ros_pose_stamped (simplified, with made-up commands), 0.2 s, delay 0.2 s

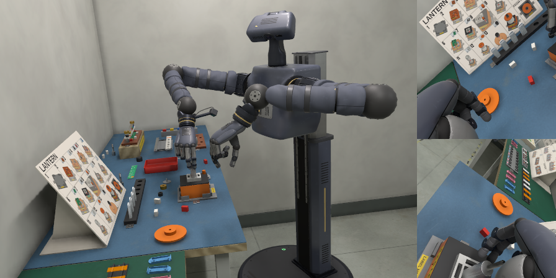R 458 33 120, 1 -1 -100, 47 89 -1, 28, tips 15 25 124, 24 68 125, 6 68 125, -10 41 64, -22 40 57. L 450 292 192, 1 -1 -100, -91 42 -1, 15, tips 15 -26 125, 15 -68 125, 6 -43 74, -10 -40 66, -21 -39 60. Base. Camera 904 1241 555, -38 -89 -26, -91 41 -9
right_pose: {position: {x: 0.4579, y: 0.0326, z: 0.1200}, orientation: {x: 0.240, y: 0.971, z: -0.004, w: 0.004}}
right_gripper: {position: 0.0278}
right_thumb: {thumb_x: 0.0151, thumb_y: 0.0251, thumb_z: 0.1238}
right_index: {index_x: 0.0239, index_y: 0.0679, index_z: 0.1252}
right_middle: {middle_x: 0.0061, middle_y: 0.0681, middle_z: 0.1247}
right_ring: {ring_x: -0.0100, ring_y: 0.0408, ring_z: 0.0639}
right_little: {little_x: -0.0221, little_y: 0.0401, little_z: 0.0570}
left_pose: {position: {x: 0.4503, y: 0.2916, z: 0.1916}, orientation: {x: -0.539, y: 0.842, z: -0.004, w: 0.001}}
left_gripper: {position: 0.0145}
left_thumb: {thumb_x: 0.0152, thumb_y: -0.0261, thumb_z: 0.1245}
left_index: {index_x: 0.0155, index_y: -0.0680, index_z: 0.1254}
left_middle: {middle_x: 0.0065, middle_y: -0.0433, middle_z: 0.0739}
left_ring: {ring_x: -0.0099, ring_y: -0.0403, ring_z: 0.0659}
left_little: {little_x: -0.0209, little_y: -0.0392, little_z: 0.0597}
base: {forward: 0.0000, left: 0.0000, turn_left: 0.000}

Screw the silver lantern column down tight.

right_pose: {position: {x: 0.4602, y: 0.0320, z: 0.1202}, orientation: {x: -0.021, y: 1.000, z: -0.001, w: 0.004}}
right_gripper: {position: 0.0279}
right_thumb: {thumb_x: 0.0153, thumb_y: 0.0252, thumb_z: 0.1238}
right_index: {index_x: 0.0238, index_y: 0.0677, index_z: 0.1252}
right_middle: {middle_x: 0.0060, middle_y: 0.0681, middle_z: 0.1247}
right_ring: {ring_x: -0.0100, ring_y: 0.0398, ring_z: 0.0661}
right_little: {little_x: -0.0217, little_y: 0.0398, little_z: 0.0579}
left_pose: {position: {x: 0.4503, y: 0.2912, z: 0.1912}, orientation: {x: -0.539, y: 0.842, z: -0.004, w: 0.001}}
left_gripper: {position: 0.0143}
left_thumb: {thumb_x: 0.0152, thumb_y: -0.0261, thumb_z: 0.1243}
left_index: {index_x: 0.0153, index_y: -0.0670, index_z: 0.1254}
left_middle: {middle_x: 0.0064, middle_y: -0.0434, middle_z: 0.0738}
left_ring: {ring_x: -0.0099, ring_y: -0.0407, ring_z: 0.0654}
left_little: {little_x: -0.0207, little_y: -0.0392, little_z: 0.0598}
